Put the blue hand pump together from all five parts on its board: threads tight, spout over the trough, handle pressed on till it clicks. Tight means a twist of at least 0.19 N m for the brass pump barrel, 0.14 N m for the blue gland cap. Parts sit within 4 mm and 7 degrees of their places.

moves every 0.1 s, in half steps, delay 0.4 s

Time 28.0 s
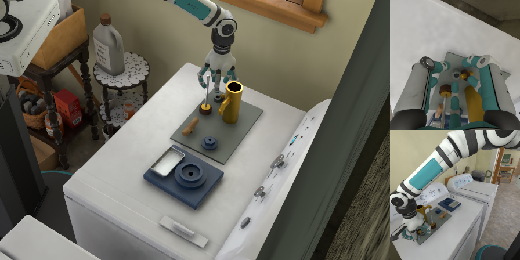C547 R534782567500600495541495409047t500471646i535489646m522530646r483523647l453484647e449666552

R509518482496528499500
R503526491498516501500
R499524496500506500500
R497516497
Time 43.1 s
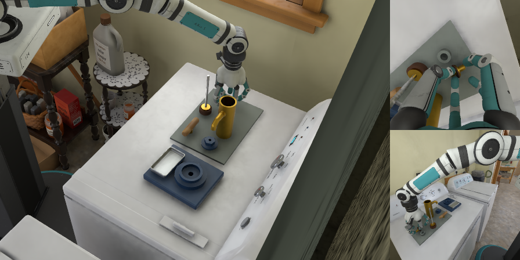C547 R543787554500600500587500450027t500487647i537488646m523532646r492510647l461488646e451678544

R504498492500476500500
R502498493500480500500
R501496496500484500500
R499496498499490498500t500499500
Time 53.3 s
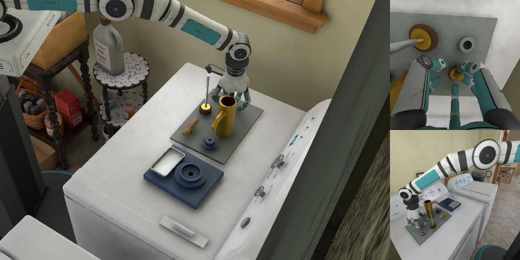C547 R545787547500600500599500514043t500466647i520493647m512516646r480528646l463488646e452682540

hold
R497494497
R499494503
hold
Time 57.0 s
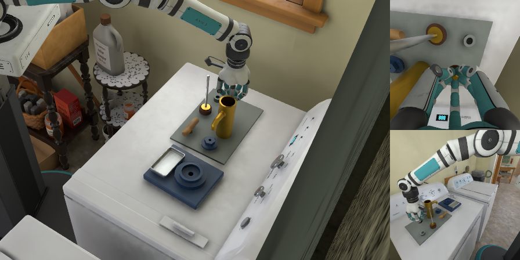C547 R544772545500600500598500522007t500489645i511496645m507510645r493509645l490497645e450667539

R467422427501472502500
R460442412500472500500
R455466403500472500500
R453484397501472502500
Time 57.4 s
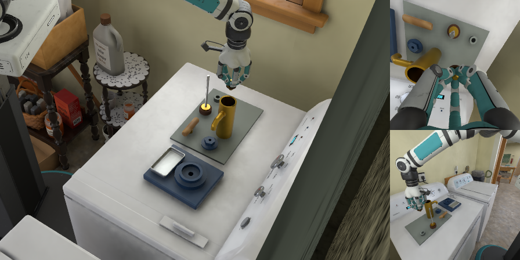C547 R541753539501600500592499539007t500489645i511496645m507510645r493509645l490497645e447652537

R453500395499474503500
R453510397498474501500
R453516397500472500500
R453518397500472500500
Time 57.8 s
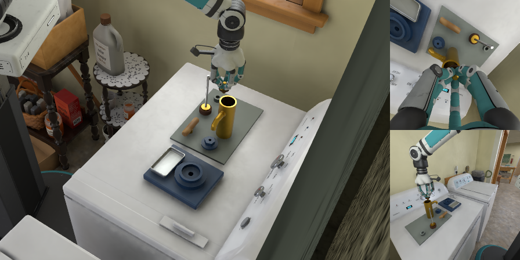C547 R532742517500600501580499560007t500489645i511496645m507510645r493509645l490497645e439636526

R454524399500472500500i467512470
R455532403498472501500
R458546406498472501500
R461558416500472500500
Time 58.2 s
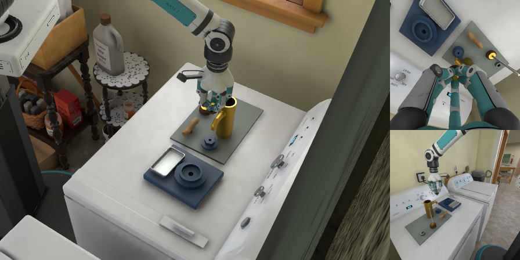C547 R522746495500600501566499575007t500489645i511496645m507510645r493509645l490497645e435633516

R468570432500474500500
R476578451499476498500
R485574471497480499500
R492562488498486501500i466512469m481470469
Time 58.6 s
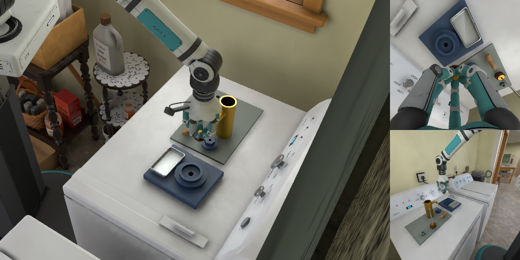C547 R513756475500600501548500588007t500489645i511496645m507510645r493509645l490497645e434637505

R495542497500492500500
R496526501
R498512501
hold
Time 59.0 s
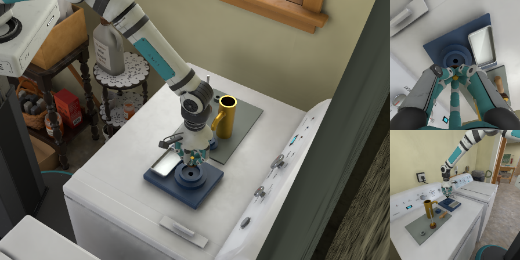C547 R510770467500600500536500593007t500489645i511496645m507510645r493509645l490497645e436644501

hold
hold
hold
hold
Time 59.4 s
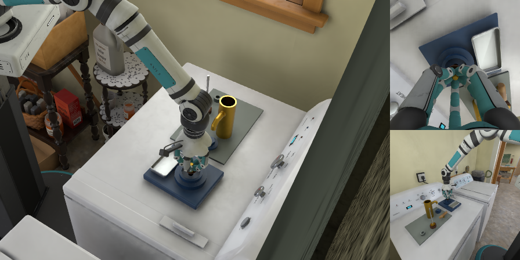C547 R510776467500600501533500594007t500489645i511496645m507510645r493509645l490497645e438649500

hold
R499498503
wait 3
R496500501
hold
R495502504
R497506503
R498508501
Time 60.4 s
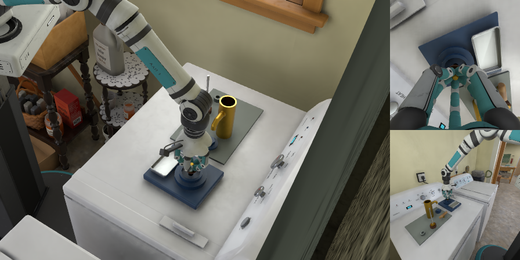C547 R510776467500600500534500594007t500489645i511496645m507510645r493509645l490497645e438649500

R498510501
R498508501
R498508501
R497506499
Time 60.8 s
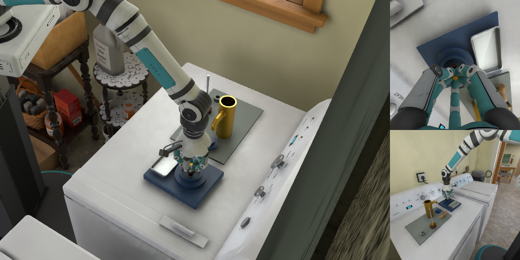C547 R510778468500600500534500594007t500489645i511496645m507510645r493509645l490497645e439650500

R496508501
R496508501
R498508501
R498508501
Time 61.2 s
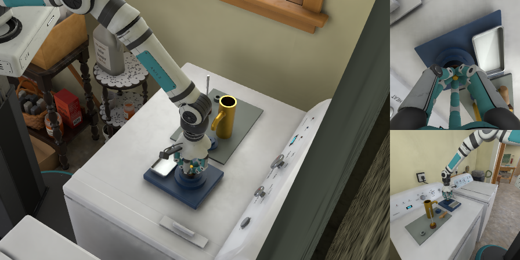C547 R510780468500600501534500594007t500489645i511496645m507510645r493509645l490497645e439651499

Ri466513469r521473471l533510470
R496502501
hold
hold
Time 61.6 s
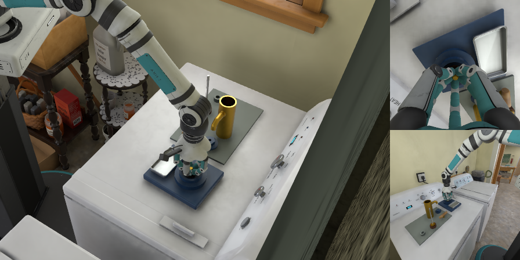C547 R510782468500600500534500594007t500489645i511496645m507510645r493509645l490497645e440653499

R498500501500498500500t500515491i478509484m488480484r514482485l522507484
R498498501t500503499i496502498m498496498r503497498l504501498
R498498501499498498500t500499500i501500500m500501500r500501500l499500500
R498500501499496498500
R498500501500496500500t500500499i500500499m500500499r500500499l500500499
R496496501t500500499i500500499m500500499r500500499l500500499
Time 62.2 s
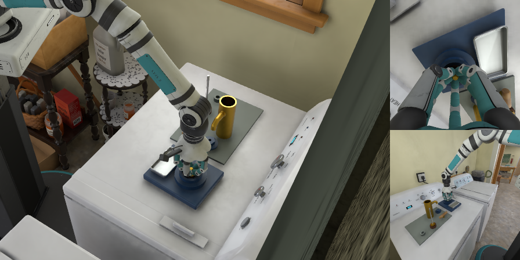C547 R510782468500600500533500594007t500488645i512496645m507510645r493509645l490496645e440653499

R496480501500498500500t500496499i503499499m502502499r498503499l497499499
R499458503500494500500t500491500i508497500m506507500r494508500l490497500
R507438515500482500500t500487501i512496501m508510501r492511501l485496501
R516430531500472500500t500487501i513496501m508511501r492511501l486496501
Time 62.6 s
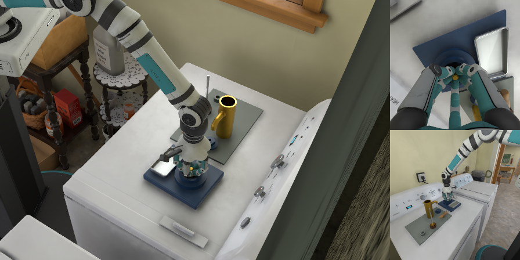C547 R510782468500600500531500595011t500486646i514495646m508512646r492511646l487496646e439652499

R523434545500466500500t500488501i512496501m507510501r493510501l488496501
R527440552500464500500t500489501i511497501m507510501r493510501l489496501
R531446559500464500500t500489501i511497501m507510501r493510501l489496501
R532450563500464500500t500489500i511497500m507510500r493510500l489496500
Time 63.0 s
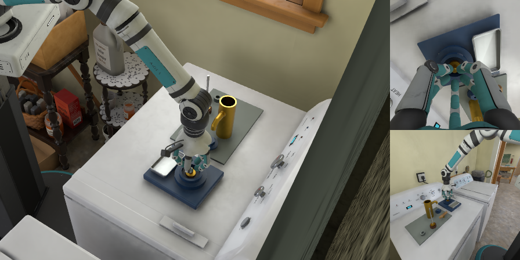C547 R511774469500600500525500597027t500478646i520493646m512517645r488517645l480493645e438647501

R533454565500464500500t500490500i511496500m507509500r493509500l490497500
R533456565500464500500
R535458565502464499500
R535460565502466499500
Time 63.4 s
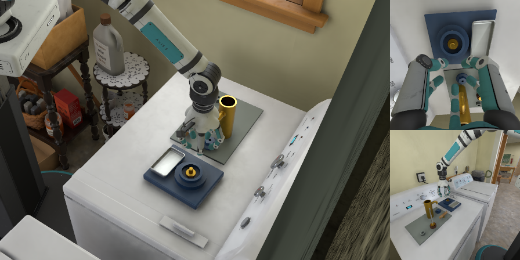C547 R518760482500600500495500600060t500461647i536489647m522531647r478530647l464488647e437640510

R535462566500466500500
R534466569500464500500
R537472570500464500500
R535480566502466499500
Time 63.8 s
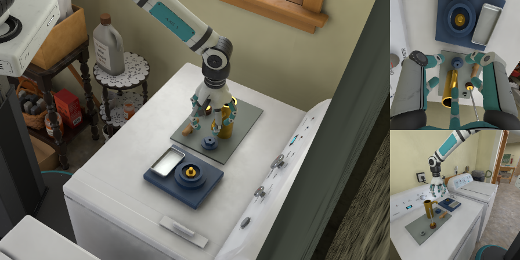C547 R525752495500600500471500596077t500453647i544485647m527537647r473537647l456486647e438638515

R527498554502470499500
R519512540500476500500
R509520522500486500500
R502520506502492499500
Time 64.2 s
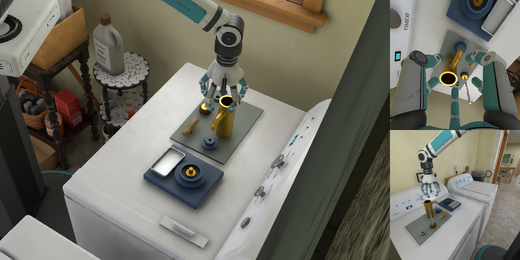C547 R533745510500600500447500585078t500453647i545485647m528538647r472538647l456486647e441640523

R499512498
hold
hold
R496500499
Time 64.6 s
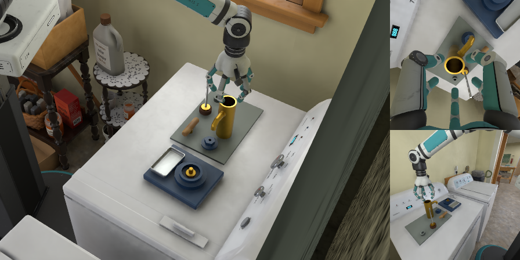C547 R538748520499600500432500574078t500453647i545485647m528538647r472538647l456486647e444646527

hold
hold
hold
hold
